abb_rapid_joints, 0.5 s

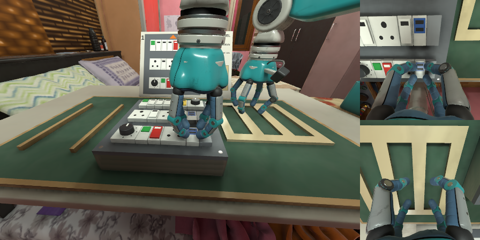R joints 88 27 -82 65 93 -80 -1, 555 -89 54, 1 1 -100, 56 83 1, 57, tips 0 -35 123, 35 0 123, 0 35 123, -35 0 123. L joints 106 33 -98 111 -81 66 60, 359 46 81, 1 2 -100, 82 -58 -1, 24, tips 0 20 123, 17 0 123, 0 -18 123, -18 0 123. Torso joints 392. Camera 166 22 209, 84 21 -50, 24 -97 0
T_ROB_R: MoveAbsJ [88.0,27.2,-82.2,64.7,92.7,-79.9,-1.2], vmax, fine, tool0;
T_ROB_R: g_MoveTo 56.9;
T_ROB_R: Set_thumb [0.0,-35.1,122.9];
T_ROB_R: Set_index [34.8,0.0,123.4];
T_ROB_R: Set_middle [0.0,35.1,123.0];
T_ROB_R: Set_ring [-35.4,0.0,122.8];
T_ROB_L: MoveAbsJ [106.2,32.8,-97.8,111.1,-80.7,65.9,59.9], vmax, fine, tool0;
T_ROB_L: g_MoveTo 23.8;
T_ROB_L: Set_thumb [0.0,19.6,123.4];
T_ROB_L: Set_index [16.8,0.0,123.4];
T_ROB_L: Set_middle [0.0,-17.6,123.1];
T_ROB_L: Set_ring [-17.6,0.0,123.0];
Set_torso [392.2];

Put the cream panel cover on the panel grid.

T_ROB_R: MoveAbsJ [88.0,27.3,-82.2,64.8,92.6,-79.8,-1.1], vmax, fine, tool0;
T_ROB_R: g_MoveTo 57.3;
T_ROB_R: Set_thumb [0.0,-34.9,122.6];
T_ROB_R: Set_index [35.5,0.0,122.7];
T_ROB_R: Set_middle [0.0,35.3,122.8];
T_ROB_L: MoveAbsJ [110.9,50.4,-96.0,120.1,-73.5,69.9,58.7], vmax, fine, tool0;
T_ROB_L: g_MoveTo 55.6;
T_ROB_L: Set_thumb [0.0,35.2,123.3];
T_ROB_L: Set_index [34.8,0.0,123.5];
T_ROB_L: Set_middle [0.0,-34.6,123.3];
T_ROB_L: Set_ring [-34.9,0.0,123.6];
Set_torso [393.4];
